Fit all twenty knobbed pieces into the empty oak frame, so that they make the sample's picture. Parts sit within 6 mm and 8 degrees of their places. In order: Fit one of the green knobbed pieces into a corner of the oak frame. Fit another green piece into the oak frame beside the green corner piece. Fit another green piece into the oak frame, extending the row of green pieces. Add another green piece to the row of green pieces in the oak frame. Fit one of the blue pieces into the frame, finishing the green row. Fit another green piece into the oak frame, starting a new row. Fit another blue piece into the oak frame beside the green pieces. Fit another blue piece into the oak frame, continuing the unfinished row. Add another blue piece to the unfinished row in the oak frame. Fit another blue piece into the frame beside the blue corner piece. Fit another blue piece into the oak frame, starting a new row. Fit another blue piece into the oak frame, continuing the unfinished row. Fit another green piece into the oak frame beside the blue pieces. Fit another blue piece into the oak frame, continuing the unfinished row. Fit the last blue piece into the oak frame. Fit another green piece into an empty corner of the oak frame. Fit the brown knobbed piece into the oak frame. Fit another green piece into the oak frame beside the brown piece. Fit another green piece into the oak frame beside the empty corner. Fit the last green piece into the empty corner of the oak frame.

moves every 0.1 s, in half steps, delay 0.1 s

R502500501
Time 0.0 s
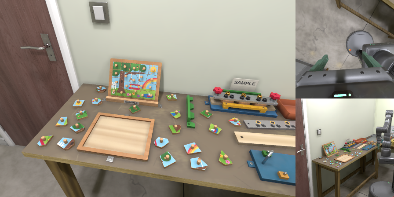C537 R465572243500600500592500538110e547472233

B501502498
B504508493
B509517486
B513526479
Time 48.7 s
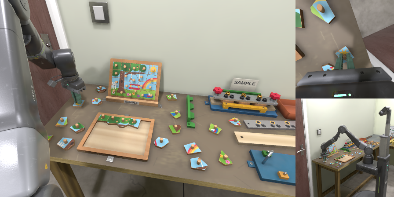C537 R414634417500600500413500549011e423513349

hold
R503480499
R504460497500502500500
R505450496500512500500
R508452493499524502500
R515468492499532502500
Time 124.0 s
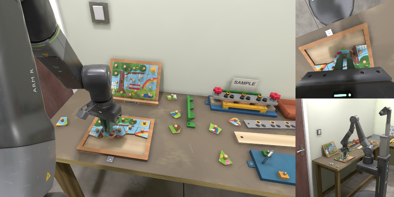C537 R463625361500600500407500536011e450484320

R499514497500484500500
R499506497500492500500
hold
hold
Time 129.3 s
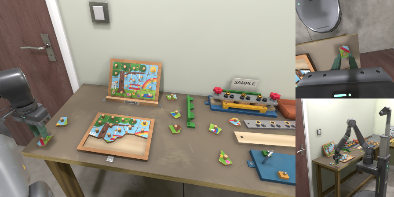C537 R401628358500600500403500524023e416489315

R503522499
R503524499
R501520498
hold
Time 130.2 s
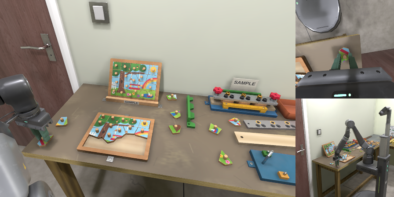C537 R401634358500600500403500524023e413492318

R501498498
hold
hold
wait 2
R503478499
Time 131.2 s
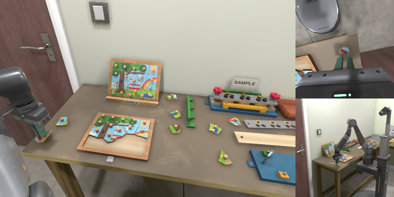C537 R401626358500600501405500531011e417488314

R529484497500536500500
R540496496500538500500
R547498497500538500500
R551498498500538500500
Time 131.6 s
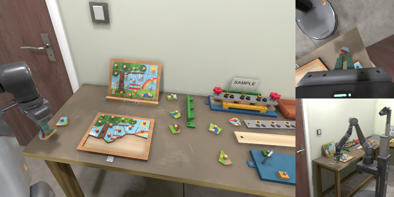C537 R408623357500600500417500556011e422485311

R551498498500536500500
R552500496500536500500
R552500496500538500500
R551498498500538500500
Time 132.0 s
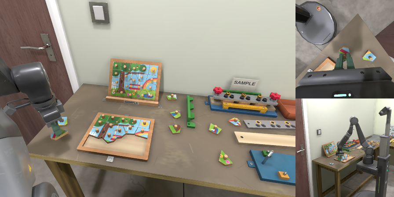C537 R419623357500600500436500577011e427484312

R550498495500538500500
R550500495500538500500
R552500496501538498500
R551500498501536498500
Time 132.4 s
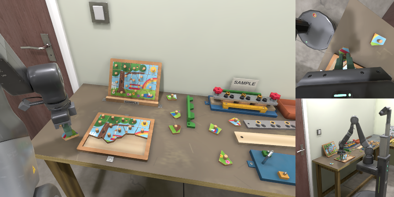C537 R430623356500600500460500592011e433483312

R551498498500536500500
R552498496500538500500
R552498496500538500500
R549500497500538500500
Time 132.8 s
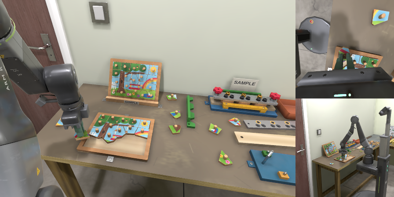C537 R441623356500600500488500599011e438482313

R549500497500538500500
R552500496501538498500
R552498496501538498500
R550498495500536500500
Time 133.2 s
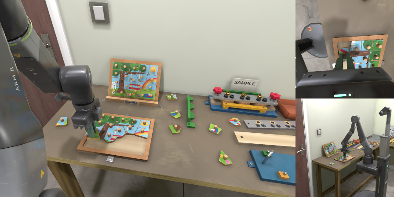C537 R450623356500600500513500599011e444482314

R549500497500536500500
R551500498498538499500
R551500498498538499500
R549500497500538500500
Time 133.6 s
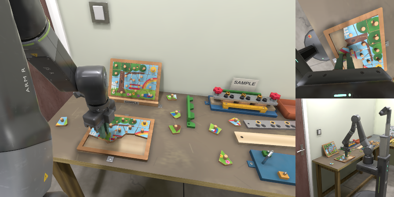C537 R463623355500600500544500590011e449482315

R548498496500538500500
R540498496501538498500
R531500496501536498500
R520504497500536500500
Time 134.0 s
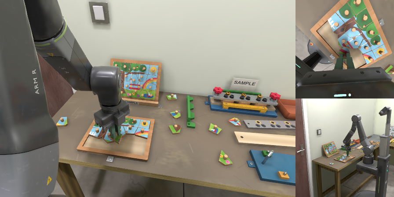C537 R472623355500600500567500574011e455482316

R513508500500538500500
R506516501500538500500
R501522498500536500500
R499520497500526500500
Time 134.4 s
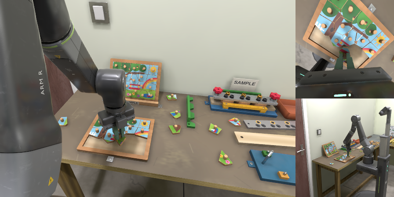C537 R475625355500600500583500555011e457483318

R498512499500516500500
R499506497
hold
R501498498
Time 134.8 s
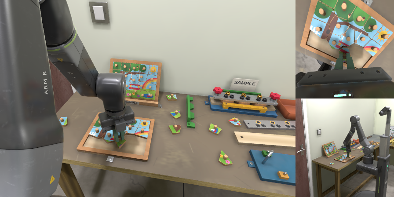C537 R475628355500600500590500543011e457485322

hold
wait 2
R498500499
hold
hold
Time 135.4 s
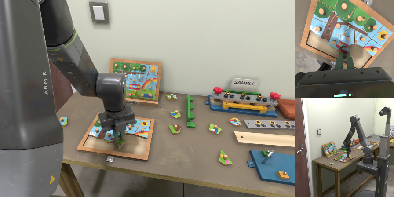C537 R475628355500600500590500543011e457485322

hold
R499502497
R498506499
R498510499
R498512499
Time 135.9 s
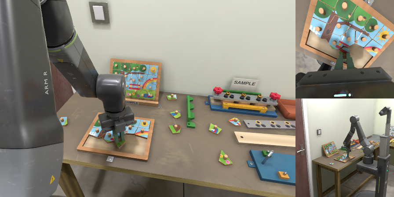C537 R474629355500600500590500543011e457485322

R499512497
R499510497
hold
hold
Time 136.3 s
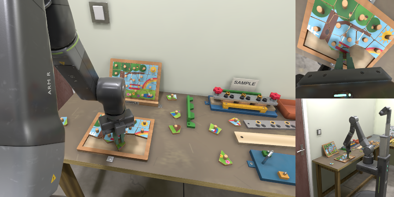C537 R474632355500600500590500543011e457487325

R500500500
hold
R500500500500500500513
hold
hold
R499500497
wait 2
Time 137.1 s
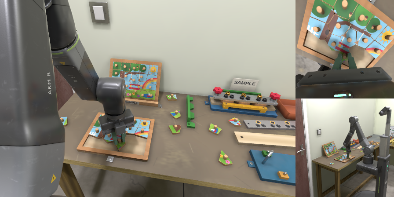C537 R474632355500600500590500543024e457487325

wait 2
R501480498
R503460499502498501500
R509450500502490501500
R519454503500482500500
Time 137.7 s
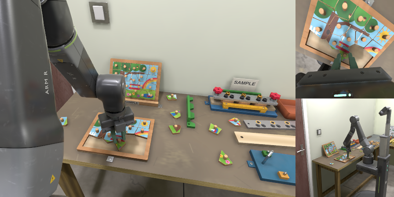C537 R474629355500600500590500543024e457485321

R538470509501476498500
R556486514501472498500
R577494521500470500500
R593498522498470499500
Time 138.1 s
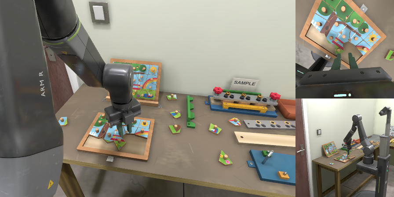C537 R482621357500600501581500558024e460482316

R601500524500470500500
R602500525500470500500
R604500526501472498500
R602500525501470498500
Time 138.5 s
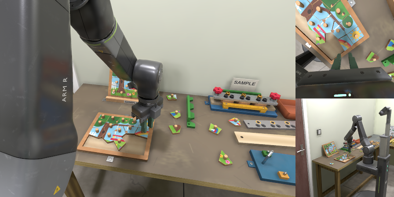C537 R503621362499600500566501575024e472486320

R602498525501470498500
R602498525499470497500
R602498525499470497500
R602500525501472498500
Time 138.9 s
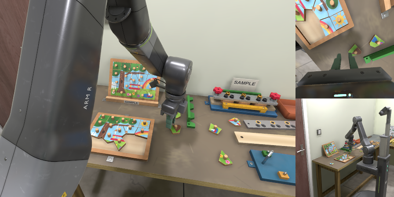C537 R523621367499600500550500586024e484492325

R602498525501472498500
R602498525501470498500
R601498526500470500500
R601498526500470500500
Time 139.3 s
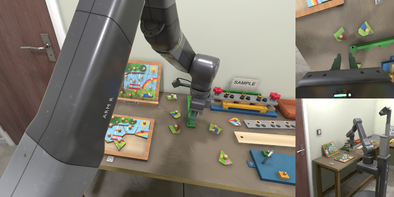C537 R548621374500600500527500596024e496500329

R600498526501470498500
R601498524501472498500
R602498525501472498500
R601500526501470498500
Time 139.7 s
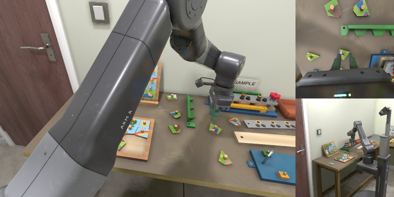C537 R571621380499600500505500600024e509511333

R596498524501470498500
R586500521501472498500
R570506517501472498500
R553514512500470500500
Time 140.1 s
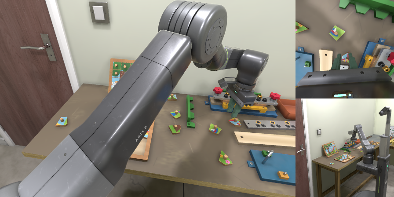C537 R590621385500600500486500599024e521528337

R532522508500470500500
R515528506503472499500
R504524502503480499500
R499514497501488498500
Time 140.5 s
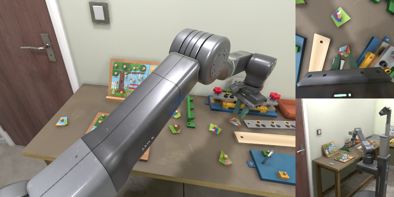C537 R600626388499600500462500592024e526539339

R497506496
R496500498500498500500
hold
R498498499
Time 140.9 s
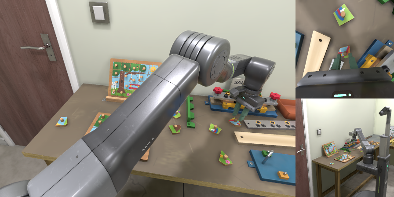C537 R600629388500600500457500590024e527540339

R498500499
R498510499
R498520499
R496522498
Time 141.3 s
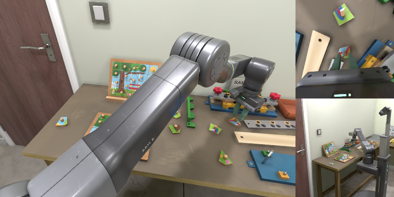C537 R600630388500600500456500590024e527541340

R496516498
R498508499
hold
hold
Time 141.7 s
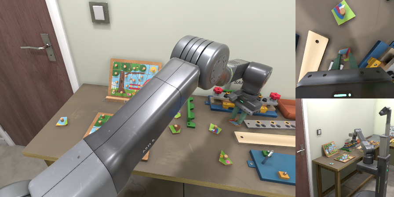C537 R600634388500600500456500590024e527543340

R496498498500500500477
hold
hold
R498496499
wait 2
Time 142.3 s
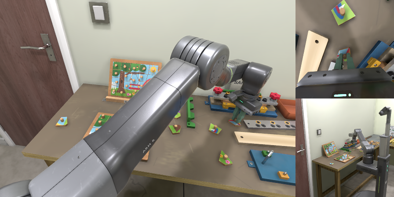C537 R600634388499600500456500590011e527543340

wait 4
R496496498
hold
hold
hold
R498478499
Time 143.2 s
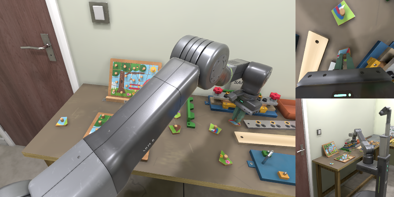C537 R600633388500600500456500590011e527542340

R496456498501504498500
R490440497501514498500
R480440494500522500500
R466452491499530502500
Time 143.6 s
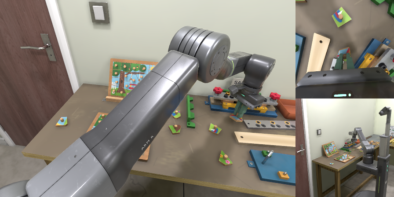C537 R599624388500600501463500593011e526537339

R450468487500536500500
R433482485500536500500
R419492482500536500500
R414498479500538500500
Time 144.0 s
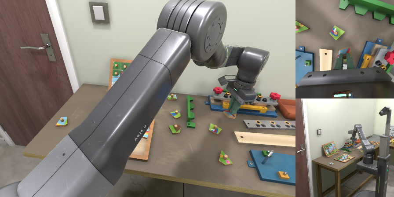C537 R587619385500600500488500599011e519524336

R412498478500538500500
R412498478499536502500
R411498480499536502500
R411498480500536500500
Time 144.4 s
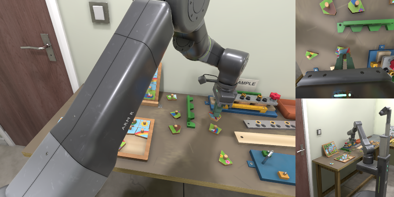C537 R569619381500600500516500599011e508511333

R411496480500536500500
R412496478499536502500
R412498478499538502500
R412498478500538500500
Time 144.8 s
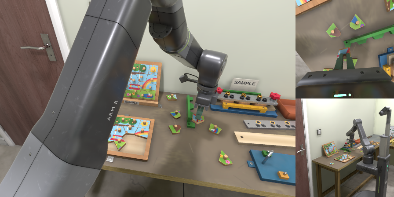C537 R550619376500600500542500591011e498501330

R412498478500536500500
R413498481500536500500
R413498481500536500500
R411498480501536503500
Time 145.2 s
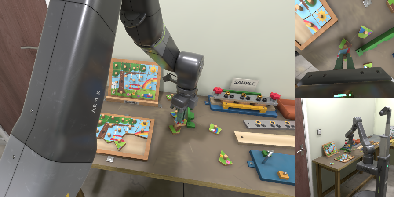C537 R531619372501600500566500575011e487494326

R412498478501538503500
R412498478500538500500
R412500478500536500500
R411500480499536502500
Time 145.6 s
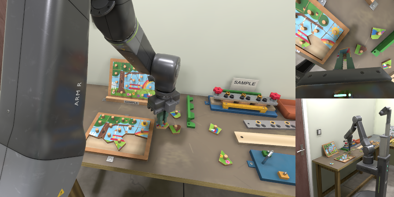C537 R512619368501600500584499554011e477488322

R414498479499538502500
R414498479500538500500
R418498479500536500500
R431500481501536503500
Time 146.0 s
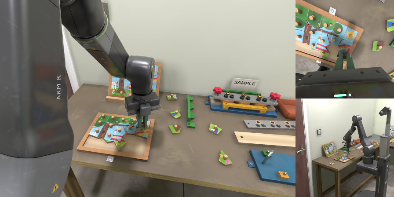C537 R493619363501600500596499529011e467484319

R444502486501538503500
R462512491500538500500
R476522494500536500500
R490530497500536500500
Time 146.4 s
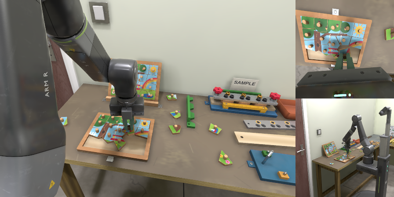C537 R483620361500600500600500505011e461483317

R498534499500534500500
R501528498502526501500
R501518498502516501500
R499506497
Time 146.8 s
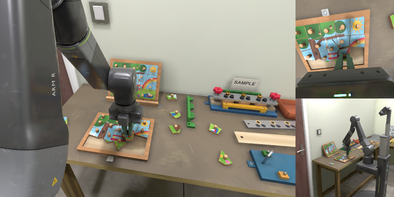C537 R482627361500600500598500481011e461486323

R499502497500502500500
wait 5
R501500498
hold
hold
R500498500
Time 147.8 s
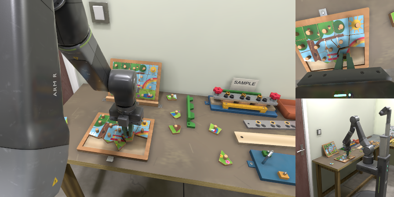C537 R482628360500600500597500478010e461487324

hold
R500500500
R499504497
R499508497
R498512499
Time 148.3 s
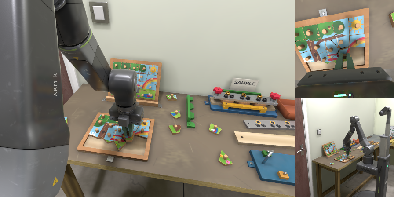C537 R482628361500600500597500478010e461487325

R498512499
R498510499
R498508499
hold
